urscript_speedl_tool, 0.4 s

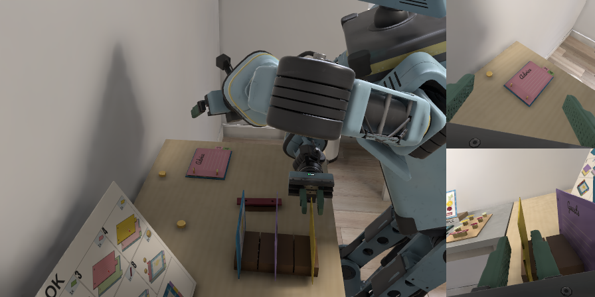R 200 642 782, -13 0 -99, -99 0 13, 26. L -21 451 929, -35 58 73, 92 7 39, 110. Base. Camera 1537, -1 52 86, 100 2 0

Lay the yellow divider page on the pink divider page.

speedl(in_tool([-0.001, -0.001, 0.035, 0.00, 0.00, 0.00]), a=5) # right
rq_move(194) # right
speedl(in_tool([0.000, 0.000, 0.000, 0.00, 0.00, 0.00]), a=5) # left
rq_move(0) # left
set_base([0.000, 0.000, 0.000])
